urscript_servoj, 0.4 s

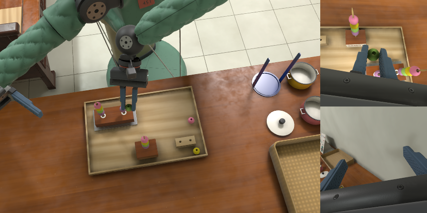R joints 4 73 51 118 -84 60 -5, 561 -607 489, 93 37 -7, 38 -92 14, 110. L joints 129 -1 -103 119 -112 56 97, 506 -345 184, 54 -45 -71, -64 -77 0, 22. Torso joints 469. Camera 885 -469 1048, -34 22 -91, 56 83 -1
servoj([0.0618, 1.2777, 0.8981, 2.0655, -1.4643, 1.0467, -0.0886]) # right
rq_move(0) # right
servoj([2.2495, -0.0217, -1.7929, 2.0799, -1.9544, 0.9713, 1.6934]) # left
rq_move(204) # left
set_torso([0.469])

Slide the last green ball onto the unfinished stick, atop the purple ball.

servoj([0.0615, 1.2794, 0.8961, 2.0650, -1.4645, 1.0449, -0.0880]) # right
servoj([2.2919, -0.0442, -1.7333, 2.0637, -1.8781, 0.9963, 1.6798]) # left
rq_move(209) # left
